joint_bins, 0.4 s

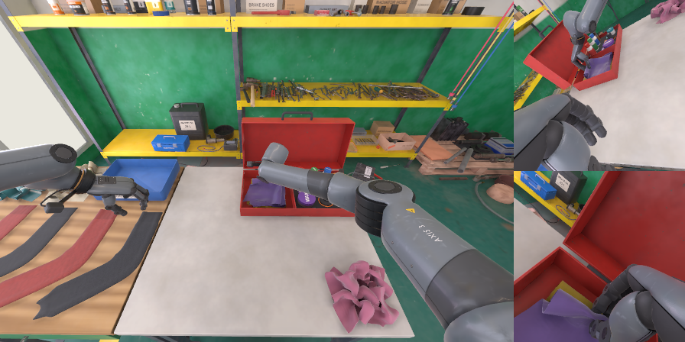R joints 69 22 -82 54 52 -50 62, 737 -45 865, -9 1 -100, 100 -1 -9, 0, tips 17 40 121, 24 55 124, 6 55 124, -14 43 57. L joints 84 102 -102 107 137 -43 -62, 497 385 978, 0 0 -100, -53 84 0, 36, tips 16 -21 123, 26 -73 124, 6 -73 125, -13 -40 67. Torso joints 700. Base. Head 0 42. Camera 134 0 1462, 74 0 -67, 0 -100 0

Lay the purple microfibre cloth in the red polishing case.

128 127 128 125 128 129 127 0 128 128 128 128 129 129 128 128 128 128 128 128 128 128 128 128 128 128 128 95 128 128 128 128 128 128 128 128 128 128 128 128 128 128 128 128 128 128
